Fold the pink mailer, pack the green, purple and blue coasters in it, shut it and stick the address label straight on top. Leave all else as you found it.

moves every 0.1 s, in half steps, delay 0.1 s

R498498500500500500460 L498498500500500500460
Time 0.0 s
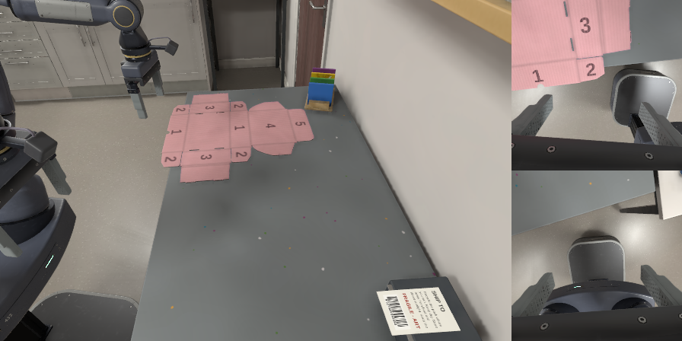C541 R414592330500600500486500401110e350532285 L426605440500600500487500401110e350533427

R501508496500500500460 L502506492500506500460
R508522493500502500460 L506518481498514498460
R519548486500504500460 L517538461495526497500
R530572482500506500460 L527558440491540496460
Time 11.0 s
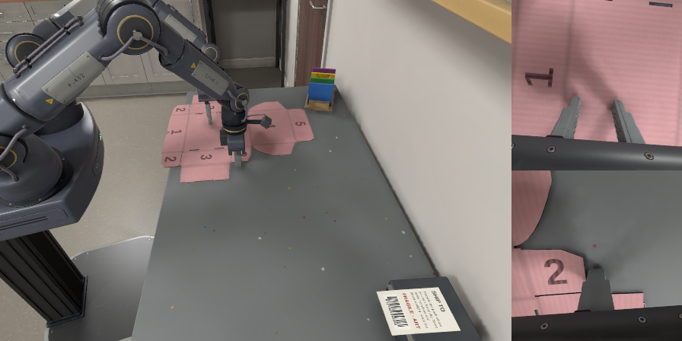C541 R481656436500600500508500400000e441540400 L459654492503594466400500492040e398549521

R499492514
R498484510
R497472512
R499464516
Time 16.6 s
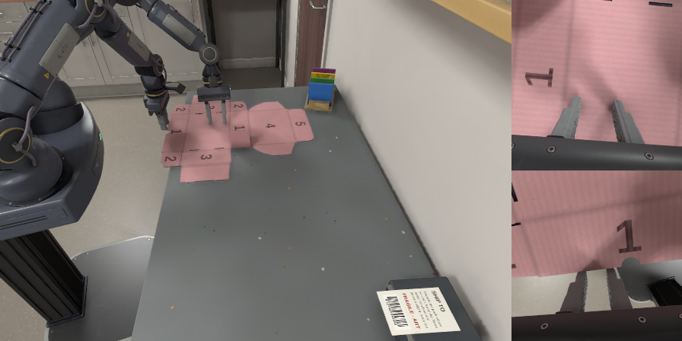C541 R412656491499600508501508400024e403537437 L459654492504594466400501492039e398549521

R509494496501480476500
R509488498498486461500
R511476498497480458500
R511466494495464466500
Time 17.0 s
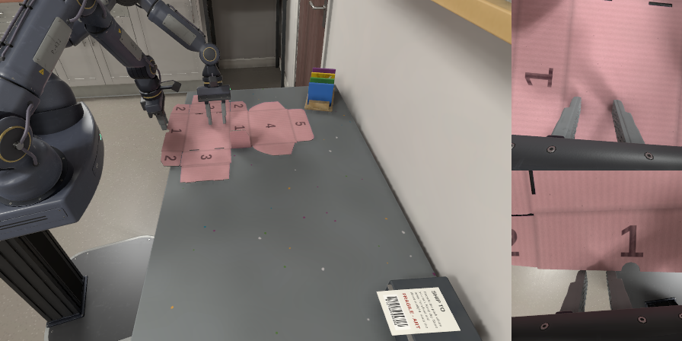C541 R412655491511599512516510402024e396534438 L459654492504594466400501492039e398549521

R516460491493442484500
R521458488490424500500
R534462487494410509500 L488524497
R548470486502402511500e655500415
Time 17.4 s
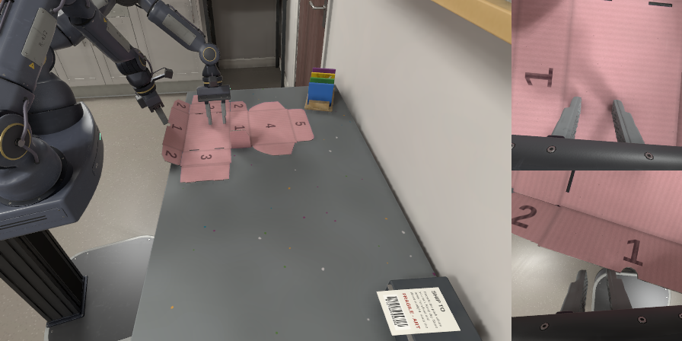C541 R414648490518597514553502415023e394528435 L459654492504594466400501492039e398549521

R568484480511396504500
R581504475517400496500
R572518470519412490500
R561520474516428485500 L490524498
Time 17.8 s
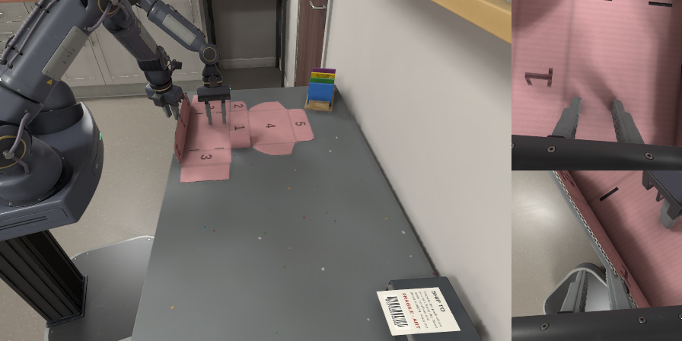C541 R425644486500597525595508470023e424531417 L459654492504594466400501492039e398549521

R549522480509452486500
R537520488504478491500
R526514493499494496500 L492524498
R520508494
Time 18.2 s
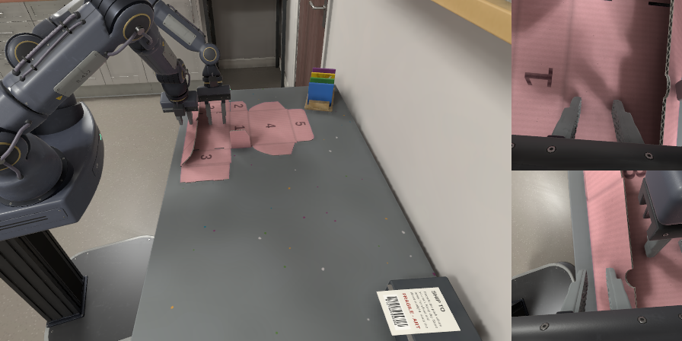C541 R434647484497594533600501507022e436538408 L459654492504594466400501492039e398549521

R511492494
R504474493
R489450485
R473436476497500495540
